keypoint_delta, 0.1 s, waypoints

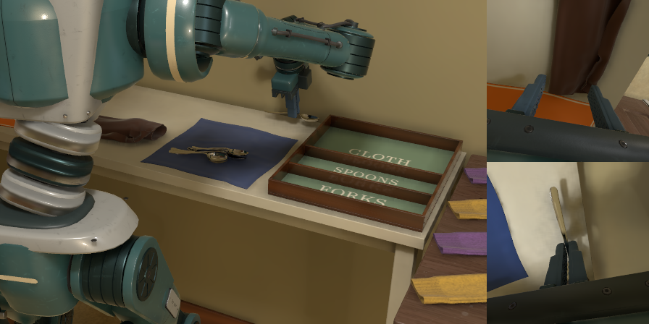R 122 681 1554, 12 97 23, 41 -26 87, 5. L -367 652 1558, 0 100 -1, -38 -1 -92, 60. Base. Camera 719, 0 46 89, 100 -1 0

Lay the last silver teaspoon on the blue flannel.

R488477487499501499499501499 L500500499497500501499500500 B500500500
